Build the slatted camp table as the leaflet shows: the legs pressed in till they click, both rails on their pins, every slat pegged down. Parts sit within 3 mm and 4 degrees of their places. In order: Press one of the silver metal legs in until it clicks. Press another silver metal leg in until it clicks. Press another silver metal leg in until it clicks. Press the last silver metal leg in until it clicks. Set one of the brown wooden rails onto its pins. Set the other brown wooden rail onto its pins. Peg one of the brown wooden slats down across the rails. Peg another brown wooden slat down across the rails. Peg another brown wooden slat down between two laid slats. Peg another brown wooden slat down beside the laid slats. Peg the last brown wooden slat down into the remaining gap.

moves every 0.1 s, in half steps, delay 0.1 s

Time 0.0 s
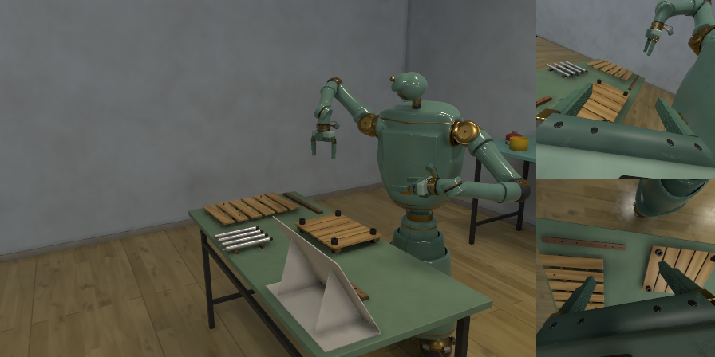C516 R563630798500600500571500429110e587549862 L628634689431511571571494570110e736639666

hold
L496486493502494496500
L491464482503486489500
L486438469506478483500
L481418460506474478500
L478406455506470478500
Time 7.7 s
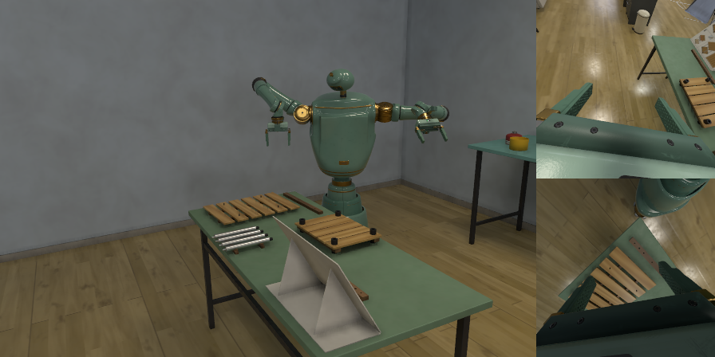C516 R508630878500600500600500493110e486549941 L702615802512560421401500485110e744597895

B470464527
B471465526
B472467524
B473468523
B474470522
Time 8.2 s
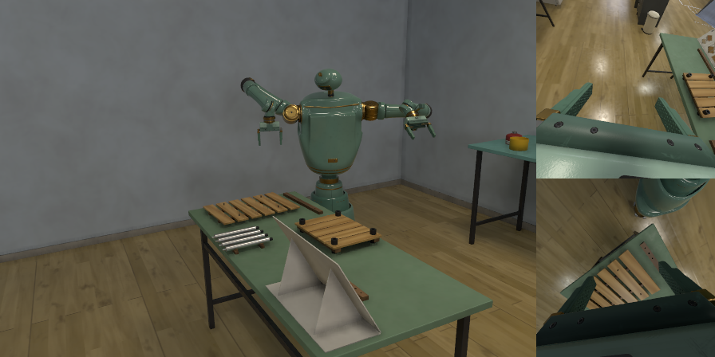C516 R497630885500600500600500502110e469549946 L697615828519560423403500476110e730597925

B476472521
B478473520
B480476518
B481478517
B482480515
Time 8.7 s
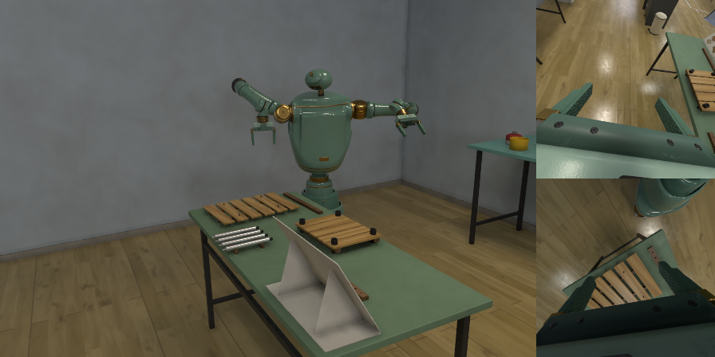C516 R488630889500600500600500510110e455549948 L692615847525560424405500469110e717597947

B484481513
B486484512
B488486511
B489488509
B491490507
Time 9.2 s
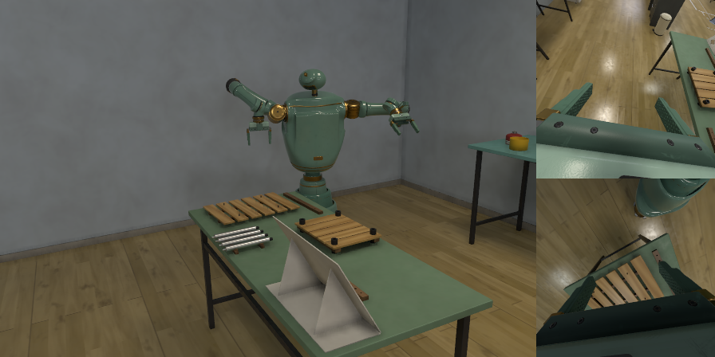C516 R482630892500600500599500514110e446549949 L688615859528560425406500465110e708597960

B494493505
B496495504
hold
B499498501
B499498501
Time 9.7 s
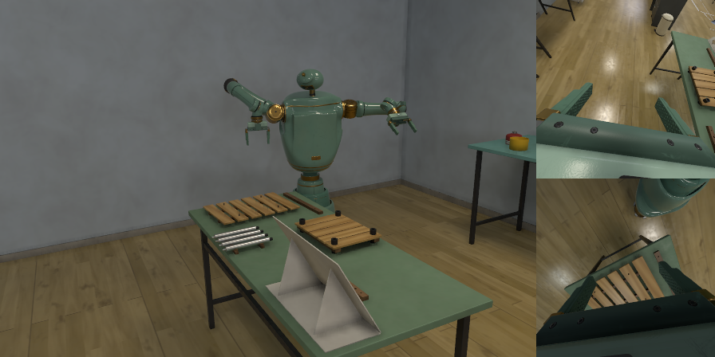C516 R480630893500600500599500515110e443549950 L687615862529560426407500463110e704597965

B499496502
B499493503
B499491504
B498488505
B497486506
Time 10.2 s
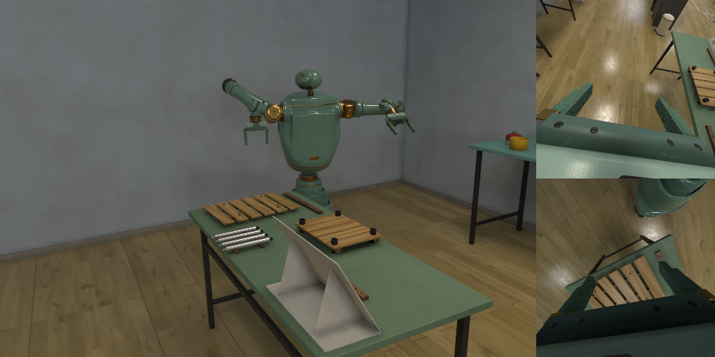C516 R478630892500600500599500517110e440549949 L684615864530560426407500462110e701597967

B497483508
B497481509
B496478510
B495476510
B495474511
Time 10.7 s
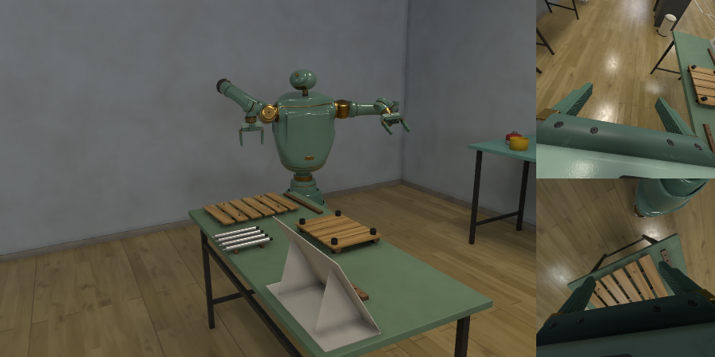C516 R471630889500600500598500520110e432549945 L678616867532560427409500459110e693597971

B495472513
B495469514
B495467515
B494465515
B493463516
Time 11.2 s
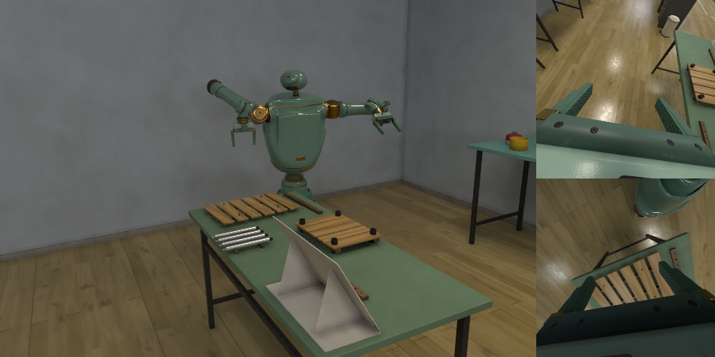C516 R459630885500600500597500524110e418549939 L667615873536560429411500455110e677597977

B493461517
B493459518
B493457519
B493456520
B492454521
